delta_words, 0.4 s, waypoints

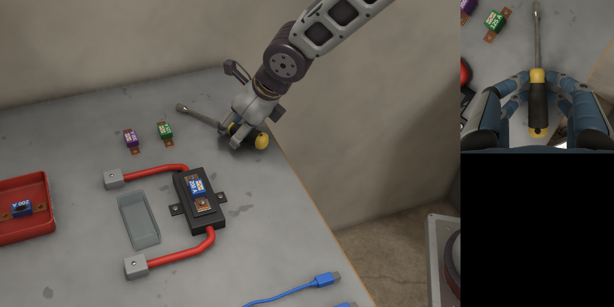R 13 692 769, -35 90 25, 59 0 81, 26, tips 19 -20 147, 18 21 147, -18 21 146, -18 -19 146. Base. Camera 715, 0 70 71, 100 0 0

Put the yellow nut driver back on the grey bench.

R down 1 tipaway 0 open 22t500488500i500512500m500518500r500482500 B500500500
